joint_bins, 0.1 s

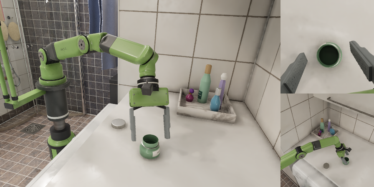R joints 23 69 28 -43 72 -150, 594 -334 61, 21 -45 -87, -91 -42 0, 88. Camera 661 -766 376, -22 90 -39, 97 26 5

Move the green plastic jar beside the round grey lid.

128 130 131 129 122 132 196
